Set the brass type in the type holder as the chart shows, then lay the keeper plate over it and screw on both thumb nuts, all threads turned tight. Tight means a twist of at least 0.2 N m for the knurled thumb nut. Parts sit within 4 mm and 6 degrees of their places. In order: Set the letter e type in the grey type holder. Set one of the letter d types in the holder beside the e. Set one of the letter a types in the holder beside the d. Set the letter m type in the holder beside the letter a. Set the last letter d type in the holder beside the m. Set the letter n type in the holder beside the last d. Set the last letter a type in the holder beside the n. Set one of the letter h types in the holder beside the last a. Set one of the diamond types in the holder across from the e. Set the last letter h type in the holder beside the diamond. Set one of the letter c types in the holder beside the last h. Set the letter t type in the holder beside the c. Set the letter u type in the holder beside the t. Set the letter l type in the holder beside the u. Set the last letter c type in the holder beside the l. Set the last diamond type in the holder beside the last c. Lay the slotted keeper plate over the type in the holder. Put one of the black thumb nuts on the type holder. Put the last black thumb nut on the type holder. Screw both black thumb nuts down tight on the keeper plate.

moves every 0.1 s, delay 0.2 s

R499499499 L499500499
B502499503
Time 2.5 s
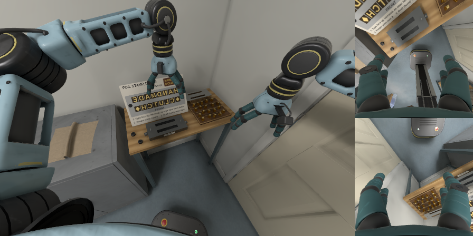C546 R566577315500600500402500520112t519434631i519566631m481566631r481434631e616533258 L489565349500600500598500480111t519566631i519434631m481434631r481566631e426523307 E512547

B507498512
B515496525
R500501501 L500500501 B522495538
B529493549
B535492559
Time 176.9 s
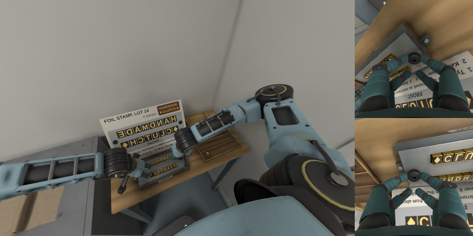C544 R504636325494596528402500480022t518481631i519519631m481511629r481488629e576556326 L459636305509596527405500532020t519519631i519482631m481487629r481512629e396551252 E472545

R508500495501575500500t501506499i500490497m500496499r500504499e478510506 L504500493501575499500m500499500
R507500493501576500500t500508498i500488496m500493497r500507497e481511504 L503500492500576499500r500501500
R506500492501576499500i500488496m500493497r500507497e486512502 L502499491500576498500
R504500491500576499500t500506498i500489497m500497499r500503499e491510501 L501499491500577499500
R503500490500576499500t500505499i500491498m500502501r500498501 L500499491500577499500
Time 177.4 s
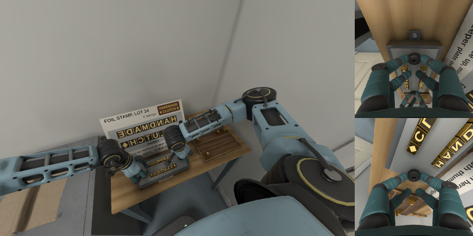C544 R507636324519596521427500568021t519482631i519519631m481510629r481488629e567560328 L462636302527596508470500596020t519519631i519483631m481487629r481512629e396550251 E472545

R501500490500576500500t500504499i500493498m500504502r500496502 L498500491500577499500t500494498i500507498m500501500r500499500
R499500490501576500500t500503500i500494499m500505502r500495502 L497500491499577499500m500502500r500498499
R498500490500577500500t500502500i500495499m500505502r500495502 L496500492499577500500
R496500491500576500500i500496499m500504501r500496501e516505494 L494499493499575500500i500508498
R495500493500570500500t501502499i500497499m500503501r500497501e517502494 L494499494500569500500
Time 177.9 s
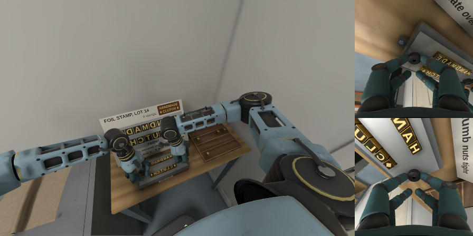C544 R508636320528596493522500598022t518482631i519519631m481510629r481488629e567564328 L461636299521596481568500573020t519519631i519483631m481488629r481512629e402554257 E472545

R495499494500560500500t501501499m500503500 L494499495500560500500
R497499495500541500500r500498500 L496500496500541500500
Rt500503499i500495499m500499500r500501500 L497500496499523501500
Rt500507498i500491497m500494498r500506498
Rt500510497i500486495m500489496r500511496 L499500497
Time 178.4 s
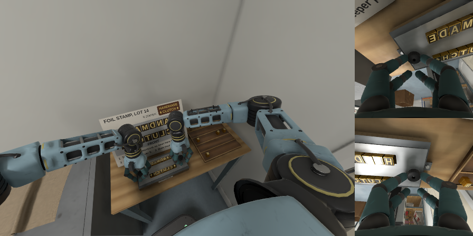C545 R506636317512596474590500543023t519480631i519519631m481515630r481484630e573565325 L458636297499596471600499493021t519519631i519482631m481489629r481511628e409555262 E472545

Rt500508497i500489496m500493497r500507497 L499500497500501500500
Rt500505499i500494499m500501501r500499501 Lt499495499m500499500r500501501
Rt500504499 Li500508497
Ri500495499m500505502r500495502
R500499499500495500500t500502499i500497499m500501500r500499500 L500500497500494501500t500498499i500504499
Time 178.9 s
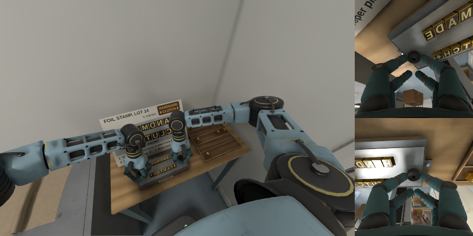C544 R506636317510596473593500536021t519481631i519519631m481508628r481491628e574565325 L458636298496596471599499484021t519519631i519481631m481489629r481511628e410555263 E472545

R501499499500486500500t500501500i500500499m500497499r500503499 L501500497500485501500t501500500i500500501m500501500r500499499
R502499501500469500500t500498500i500502500m500499499r500501499 L503500498500468500500t500502500i500498500m500498500r500502499
R504499502500450500500t500496500i500504500m500502499r500498499 L505500499500449500500t500504500i500496500m500496500r500504500
R505499504500434499500t500494500i500506500m500510501r500491501e479496508 L506500501500434500500t500506500i500495499m500491501r500509501e481501485
R504499506500425499500t500497500i500504500m500511502r500489502e480495507 L506500502500425500500m500491501r500509502e477498484
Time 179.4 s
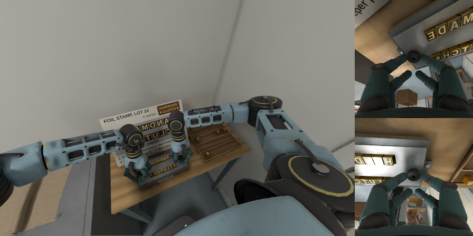C544 R506636317514596474588500548024t519480631i519520631m481510629r481490629e573565326 L458636297499596470600500498024t519520631i519480632m481488629r481511629e409555262 E472545

R503499507501422499500m500510502r500490502e482491507 L506499503500422500500t500502500m500492501r500508501
R502499508500421500500m500507502 L505499505500421500500i500499500m500495501r500506501
R500499508500421500500r500496501 L504499506500421500500m500497501
R498499508500421500500 L503499507500421499500i500501500r500502501
R496499507500421500500m500502500e504490500 L502499507500421499500
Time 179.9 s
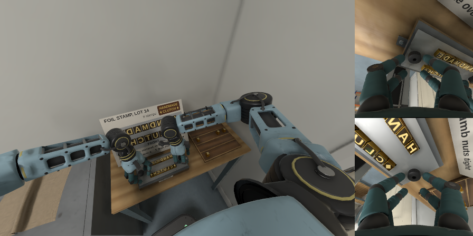C544 R509636321529596497509500600033t519475631i519525631m481522630r481478630e566563328 L462636299523596483558500582034t519525631i519475631m481477630r481522630e401554256 E472545

R494499506501421500500r500499500e510487499 L500499507500420499500
R493499504501421499500e515486498 L498499506500420499500
R492499502501421499500e520486496 L496499506500420499500
R492499501500424499500t500505500i500495500m500495500r500505500 L495499505501424499500t500496500i500505500m500505500r500495500
R493499499500431500500 L495499504501431499500
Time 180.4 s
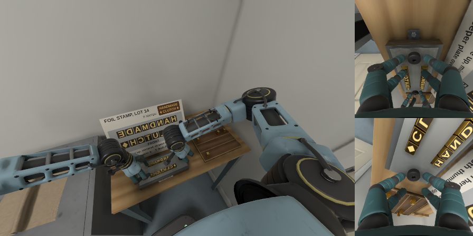C544 R507636325515596524416500554033t519475631i519525631m481525631r481476631e569559328 L462636303525596513454500589033t519525631i519476631m481476631r481524631e396549252 E472545

R494500499500447500500t500505500i500495500m500495500r500505500 L496499503501447499500t500496500i500505500r500495500
R496499498500468500500t500501500i500498500m500499500r500501500 L498499501501467499500t500496500i500504500m500503500r500496500
R498500498500485500500t500506498i500491497m500492497r500509497 L498500500t500495499i500508498m500508498r500492498
Rt500511496i500483494m500484494r500516494 Lt500488496i500519493m500518493r500482493
Rt500514495i500479491m500480492r500520492 Lt500483493i500527487m500525488r500475488
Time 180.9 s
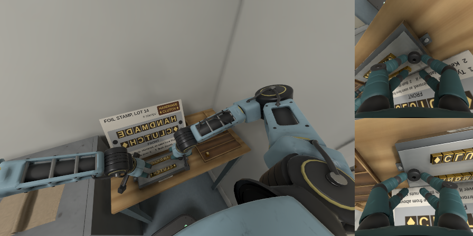C544 R503636325492596528404500471024t519480631i519521631m481520631r481481631e577556326 L459636305507596528403500524024t519521631i519481631m481481631r481519631e397549253 E472545

R500499499i500481492m500487494r500513494 Lt500486494i500523489m500516492r500485492
Ri500482493m500494498r500505498 Lt500490496i500518492m500505498r500495498
R500499499500503500500t500510497i500486495m500499500r500501500 L500499498500503500500t500493498i500513495m500501500r500500501
R502499499500516500500t500508498i500488496m500501501r500499501 L501499498500516500500t500494499i500512496m500499501r500501501
R503499499500533500500t500507498i500489497m500502501r500498501 L503499497500533500500i500511496r500501500
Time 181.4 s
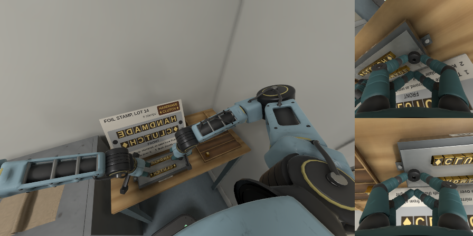C544 R503636325491596527406500467020t519482630i519518631m481506626r481494626e578556325 L459636305506596529402500519020t519518630i519482631m481494626r481506626e398550253 E472545

R505499499500551500500t500506498i500490497m500503501r500497501e478506508 L504499496500551500500t500494498i500510496m500498500r500501500e497492496
R507499498501564500500t500505499i500492498m500504502r500496502e475507509 L505500494500564500500t500495498i500508497m500497501r500502500
R508499496501572500500t500504499i500493498m500504502r500496502e474511507 L505500493500572500500t500496499i500507498m500496501r500503501
R507499495501575499500e477512506 L505499492501575499500i500508498m500498501r500502501
R507500493500576500500i500494498m500503501r500497501e481513503 L504499491501576499500t500493498i500511496m500503499r500498499
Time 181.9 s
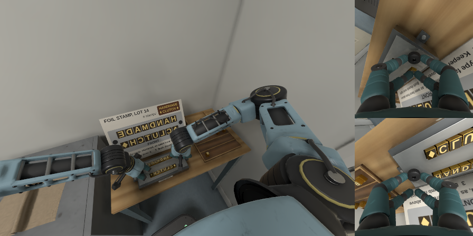C544 R505636325504596528401500513021t519482631i519519631m481510628r481491628e572557327 L461636304517596522421500561021t519519630i519482631m481492627r481508628e396548252 E472545

R505499492500576500500t500503499i500495498e486511502 L503499491501577499500i500512495r500496498
R504499491500576500500m500503500r500497500e492511500 L501499490500577499500t499491497i500513495m500505498r500495498
R503499491500576500500m500501500r500498500e497509499 L500499490500577499500i500512496m500503499r500497499
R501499490500576499500t500505499i500493499m500499500r500501500 L498499490500577499500t499492498m500502500r500499500
R500499490501576499500t500507498i500489497m500495498r500505498 L497499491500577499500
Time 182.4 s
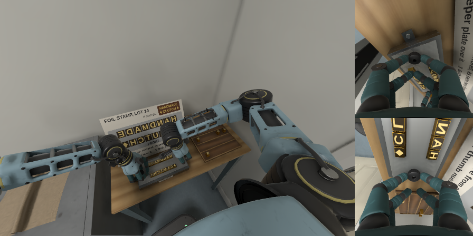C544 R508636323527596511461500592022t519481631i519520631m481514630r481487630e566562328 L462636301528596496512500599020t519519630i519483630m481493627r481507627e398551253 E472545

R498499490501576499500t500508497i500487496m500493497r500507497 L495499492500577500500i500511497m500501500
R497499491501575500500t500507498i500489497m500496499r500504499 L494499493500576500500t500493498i500509497m500499500r500501500
R496500492500569500500t500505498i500491497m500500501r500500501e518502494 L494499494500570500500t500494499i500508498m500498501r500502501
R496499494500560500500t500504499i500492498m500503502r500497502 L494499495500561500500t500495499i500507498m500497501r500503502
R497499495500541500500t500504499i500494498m500504501r500496501 L496499495500542501500m500497501
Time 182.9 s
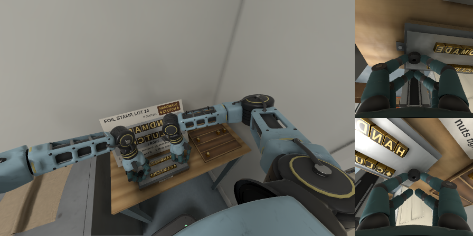C545 R508636318524596483560500580021t519482631i519519631m481509627r481491628e569565326 L460636298512596473592500540020t519519631i519483631m481493628r481507627e406554259 E472545

Rt500503499i500495499m500504501r500496501 Lt500497499i500507498m500496501r500503501
R499499497500509500500i500496499m500504501r500496501 Lt500498499i500506498m500496501r500504501
Lt500499500i500505499m500496501r500504501
Rt500505499i500494498m500499500r500501500 L499500499
Rt500507498i500491497m500496498r500504498 Lt499496499i500510497m500502499r500498499
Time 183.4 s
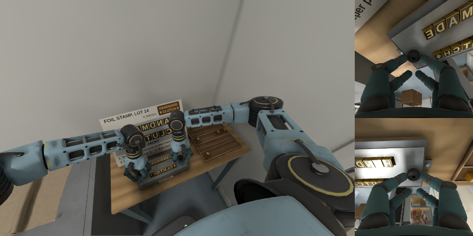C544 R506636317511596473593500537022t519481631i519519631m481513629r481487630e574566325 L458636297496596471599500485022t519519631i519481631m481488629r481511629e410554263 E472545

Rr500505498 Lr500497499
R501499499500494500500t500503499i500495499m500499500r500501500 L500500498500495500500t500498500i500505499m500502500r500499500
R502499499500485500500t500499500i500501500m500503501r500497501 L501499498500486500500t501500500i500499500m500499501r500502501
R503499500500469500500t500497500i500503500m500505501r500494501 L503499498500469500500t501502500i500497500m500496501r500504501
R504499502500450500500t500496500i500505500m500507501r500493501 L505499499500449500500t500505500i500495500m500494501r500506501
